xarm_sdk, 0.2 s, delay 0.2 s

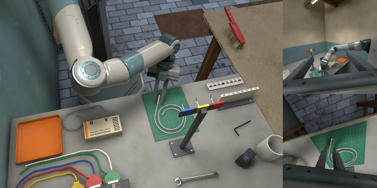R 562 -252 33, 16 -37 -91, 92 39 0, 20. L 433 143 494, 9 -99 -7, -99 -9 13, 128. Camera 763 -704 873, -28 44 -85, 82 58 2
right.set_servo_cartesian([561.6, -252.5, 32.6, -180.0, 24.0, 113.0])
right.set_gripper_position(133)
left.set_servo_cartesian([432.6, 143.3, 493.6, 118.2, -81.4, -23.0])
left.set_gripper_position(850)

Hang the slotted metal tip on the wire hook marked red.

right.set_servo_cartesian([561.1, -252.5, 15.8, -180.1, 24.0, 113.0])
left.set_servo_cartesian([432.6, 143.2, 493.7, 118.4, -81.4, -23.2])
